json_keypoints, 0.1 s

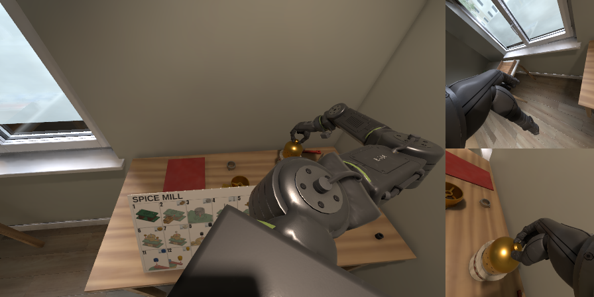R 105 -730 1050, 2 0 -100, 98 -17 2, 12, tips 13 28 104, 20 53 105, 5 53 104, -8 36 47, -18 35 43. L 462 225 1388, 0 0 -100, -100 0 0, 81, tips 13 10 103, 18 -89 104, 3 -90 105, -11 -90 102, -24 -88 86. Base. Head -59 46. Camera 93 -71 1583, 36 -60 -72, -85 -52 0
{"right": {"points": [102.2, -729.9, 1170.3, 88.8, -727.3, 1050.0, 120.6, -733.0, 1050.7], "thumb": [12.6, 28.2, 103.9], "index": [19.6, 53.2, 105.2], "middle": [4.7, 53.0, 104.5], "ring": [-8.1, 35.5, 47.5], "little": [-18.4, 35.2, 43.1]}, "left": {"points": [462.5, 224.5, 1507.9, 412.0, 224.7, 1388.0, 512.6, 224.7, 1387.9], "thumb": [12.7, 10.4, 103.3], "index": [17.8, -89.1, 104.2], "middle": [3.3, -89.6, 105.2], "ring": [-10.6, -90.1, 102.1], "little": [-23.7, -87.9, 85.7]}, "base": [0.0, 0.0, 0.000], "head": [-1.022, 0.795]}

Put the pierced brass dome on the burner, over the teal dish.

{"right": {"points": [102.2, -730.2, 1165.4, 94.9, -728.7, 1045.2, 114.5, -732.2, 1045.6], "thumb": [14.6, 44.4, 98.2], "index": [17.9, 42.5, 101.4], "middle": [4.7, 45.7, 101.5], "ring": [-8.2, 35.2, 47.7], "little": [-18.1, 35.3, 43.1]}, "left": {"points": [462.5, 225.2, 1507.8, 412.0, 225.2, 1387.9, 512.6, 225.2, 1387.8]}, "base": [0.1, 0.1, 0.000]}
